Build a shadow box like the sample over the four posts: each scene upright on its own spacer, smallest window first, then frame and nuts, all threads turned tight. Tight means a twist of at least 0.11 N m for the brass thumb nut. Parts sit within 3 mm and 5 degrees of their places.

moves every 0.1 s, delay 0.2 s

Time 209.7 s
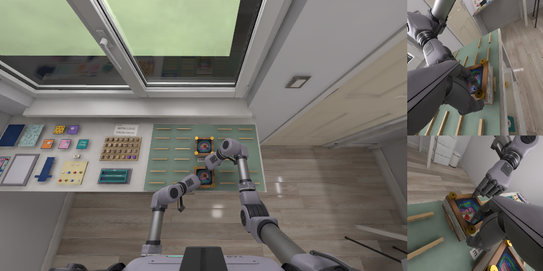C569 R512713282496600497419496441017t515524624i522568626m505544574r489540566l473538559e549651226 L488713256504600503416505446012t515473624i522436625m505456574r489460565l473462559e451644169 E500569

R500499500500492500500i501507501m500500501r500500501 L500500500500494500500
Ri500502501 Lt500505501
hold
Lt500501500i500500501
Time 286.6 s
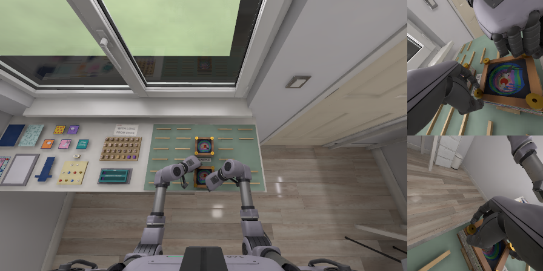C569 R513713256496600498421496439015t515525624i522567626m505544572r489540564l473538558e548653198 L487713282503600502425504434014t515474624i522433625m505457572r489460564l473462557e450652192 E500569

R500500500500497499500 Lr500500501l500500501
L500500500
R499499500500500500500
R500500500500501500500t501504500i500496500 Lt500496500i500502500
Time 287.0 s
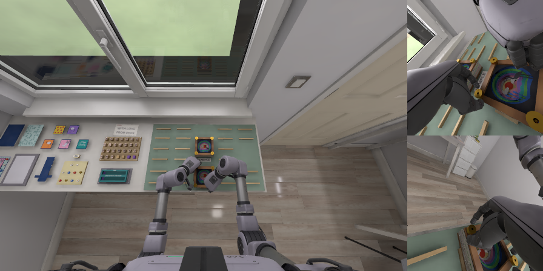C569 R513713256497600497432496427015t515525624i522567626m505544574r489540566l473538559e544652202 L487713282503600503437504423015t515474624i522433625m505457574r489460566l473462559e454650186 E500569

R502500500500503500500t501505499i500495499 L500500500500503500500t500495500i500504500
R503500500500510500500t502518495i499483494m500500498r500500498l500500499 L500500500500510500500t500496500
R502500500500519500500t500501500i500498500m500500501r500500501l500500501 L500500500500519500500t500499500i500501500
R502501500500531500500t500505499i499493498m500500499r500501500l500500499 L500500500500533500500t501491497i500508497m500500499r500500499l500500499
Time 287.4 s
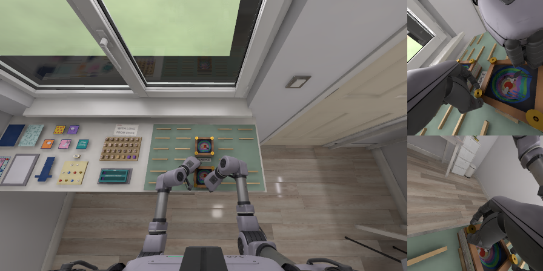C569 R513713256497600497429496429009t515530624i522563625m505544574r489540565l473538559e545653202 L487713282503600503434504425010t515471624i522435625m505457574r489460566l473462559e453650187 E500569

R502500501500544500500t503517495i499481493m500500498r500501498l500500498 L500500501500547500500t502479493i499519493m500500497r500500497l500500497
R503501500500552500500t504528488i498471485m500500497r500500497 L500500502500556500500t503474490i498524490
R503500500501554500500t504524491i498475489m500500497r500500497l500500498 L501499503500558500500t503474489i498526488m500500497r500500497l500500498
R502500501501556500500t504520493i498479491m500500497r500500497l500500498 L502499503499559500500t504475490i498524489m500500497r500500497l500500498
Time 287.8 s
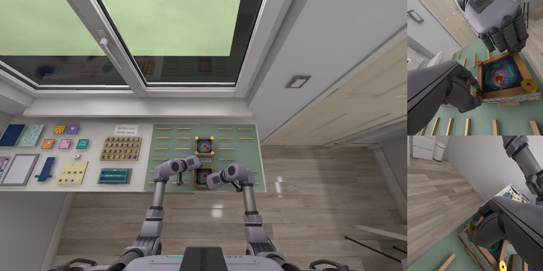C569 R514713255496600498404496473005t515532623i522561625m505544572r489541564l473538558e551652193 L488713282504600502405504469005t515467623i522438624m505457572r489460564l473462558e448653197 E500569

R501499502501556500500t505515495i499483493m500500497l500500498 L503499502499560500500t505477492i498522491m500500497l500500498
R501499502501549500500t505513496i499484494m500500497r500500497l500500498 L503499502499553500500t506480493i499519492m500500497r500500497l500500498
R502500502502538499500t503509497i499488496m500500497l500500498 L504499501499541500500t506483494i499516494m500500497l500499498
R502500502502525499500t502506498i499491497m500500497r500501497l500501498 L504499500499527500500t505487496i499512496m500500497r500499497l500499498
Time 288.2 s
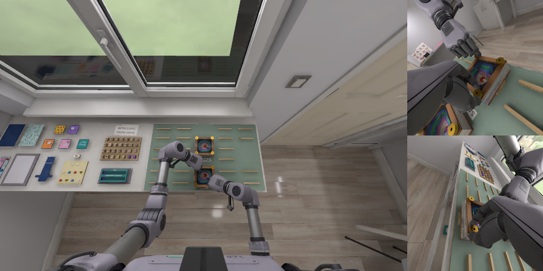C569 R514713255496600501413496550003t514534623i522560625m505544568r489541561l473538555e553646172 L488713282504600498414504551004t513466623i522439624m505457569r489460561l473462555e450652221 E500569

Rt501503499i499493498m500500497l500501498 Lt503490497i499509497m500500497l500499498
Rt501502500i500495499m500501498 Lt502492498i499507498m500500497r500499498l500499498
Rt500504499i499494498r500501499l500501499 L502500500500500500500t502492498i500506498m500499498r500499498
Rt500505499i500493498m500501499l500501499 Ll500499499
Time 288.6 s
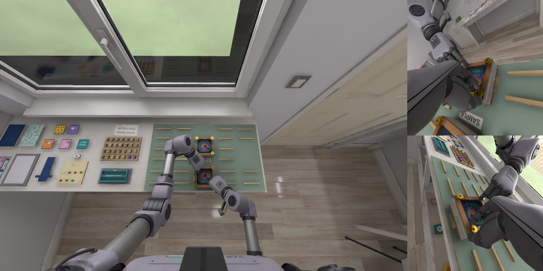C569 R514713255497600503432495573005t516532623i522561625m505544564r488542557l473539553e547641163 L489713282503600497434504575005t515468624i522438625m505457565r488459557l473461552e455649231 E500569

Rt499504499 Lm500499499r500499499l500499499
R502501502t500502499i500497499 L502500500500499500500t501496499i500503499
R502501504500497499500t501500500i500501500l500499501 L502500500500497500500t499500500i500501500m500501500r500501501l500501500
R502500504500490499500t500499500m500500501 L501501501500491500500t500501500i500499500r500501501l500501501
R502500503500480500500 L500501501500481500500
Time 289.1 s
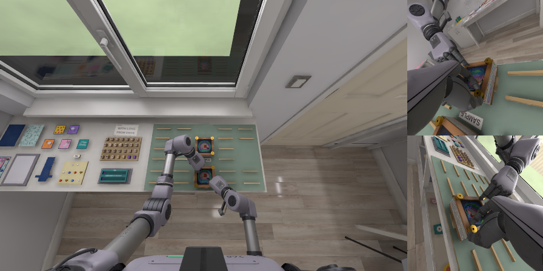C569 R514713255497600503432495573007t516532624i522562625m505545563r488542557l472540552e547641163 L489713282503600497434504575007t515469624i522438625m505455563r488458556l472460551e455649230 E500569

R501501502500468500500t499500500i500500499 L498500501500467500500t500500499i500498500
R500501501500455500500t500499500 L497500500500453500500t500501500
R499501501499447499500t500497500i500502500 L497500499500444500500t500502500i500497500
R499501501499443500500 L497501498501441500500
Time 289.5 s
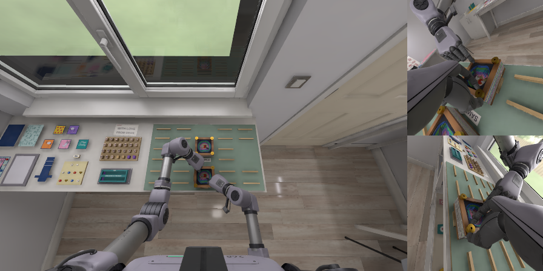C569 R515712256496600503416495553010t516530624i522565626m505545564r488542557l473539553e552645170 L489713282503600498416504554009t515471624i522436625m505457563r488458557l472461552e451651225 E500569

R499501501499443500500i500502500 L498500498501441500500t500503500m500500504r500501503l500501502
R498500501499443500500i500501500 L499500498501441500500m500500506r500501505l500501504
R498499500499450500500m500499501r500499501 L500499500501448500500m500501507r500501506l500502505
R498498500499459500500t499499500m500499505r500499505l500499503 L500500500501458500500m500500506r500500506l500501505
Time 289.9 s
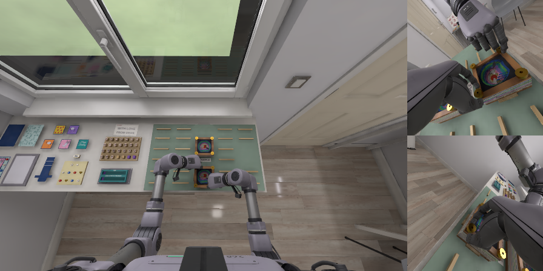C569 R514713257496600500402496479013t516527624i522567625m505545564r488542557l473539553e553652190 L488713282504600500403504474013t515473624i522433625m505457564r488459557l473461552e447653202 E500569

R498499499499473500500m500500506r500498506l500499505 L501500500501473500500m500500505r500500504
R499499500499487500500t499498500m500500506r500499506l500499505 L500500500501488500500m500499503l500500502
R500500500m500499505r500499505l500500504 Lr500500501
Li500499500l500500501
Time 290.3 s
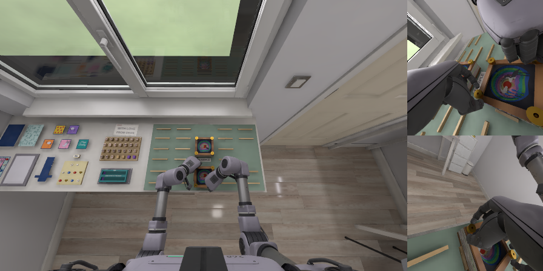C569 R513713256497600498429496429014t516527624i522567625m505544569r489541561l473538555e545653202 L488713282503600503435504424014t515474624i522433625m505457572r489460565l473463558e453650187 E500569

Rm500500502
R500500500500501500500t500502500i500497500 Lt500497500i500501500
R500500499500503500500t500503500i500495500 L500500500500503500500t500496500i500503500
R501500499499509500500 L499500500500510500500t500496500
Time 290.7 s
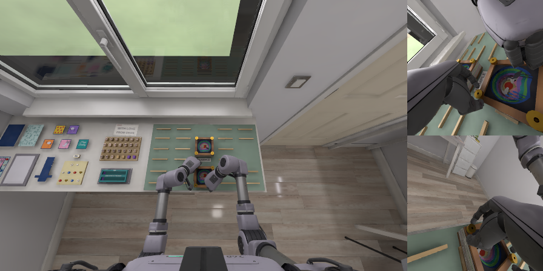C569 R513713256497600497432496427015t515525624i522567625m505543574r489540566l473538559e545653203 L488713282503600503437504423015t515474624i522433625m505456574r489460566l473463560e454650186 E500569

R501500500500518500500t500503501 L499500500500520501500t500497500i500503500
R502500501500531500500t500500501i500499500 L500500501500533500500
R503500500500544500500t500506498i499491497m500500499r500500499l500500499 L500500501500547500500t500501500i500501500
R503500500500552500500t501515495i498482494m500500497r500500497l500500497 L500500502500555500500t501486496i499513496m500500499r500500499l500500499
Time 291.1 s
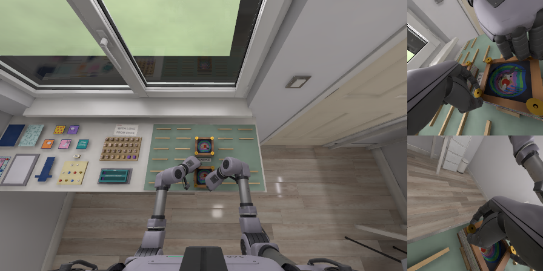C569 R513713256497600497419496442010t515529624i522564626m505544574r489540566l473538559e547653201 L487713282503600503422504438009t515470624i522436625m505456574r489460566l473463560e451651189 E500569

R502500500501555500500t501518493i498479491 L501500502499558500500t503471488i498527488m500500497r500500497l500500497
R502500500501555500500t502514495i498481492m500500497r500500497l500500498 L502500502499559500500t504464482i497535481
R502500500501555500500m500500497r500500497l500500498 L502499502499559500500t505468484i498531483m500500497r500500497l500500497
R502499501501549500500m500500497l500500498 L503498501499552500500t507470487i498530485m500500497r500500497l500500498
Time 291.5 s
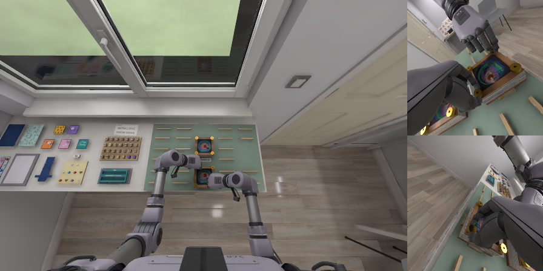C569 R514713256496600499401496513005t514533623i522562625m505544571r489540563l473538557e554650184 L488713282504600500401504512004t514466623i522438625m505456572r489460564l473462558e447653209 E500569

R501499501502539499500t504514496m500500497r500500497l500500498 L504498501499541500500t509474489i498527487m500500497l500500498
R501499501502525499500t504513496i499484494m500500497l500501498 L503499500499527500500t508477491i498524489m500500497r500500497l500500498
R501499501501511500500t503511497i499487495m500500497r500501497l500501498 L502499500499512500500t507481493i498519492m500500497l500499498
Rt503509497i499490496m500500497l500501498 Lt506486496i499514495m500500497r500499497l500499498
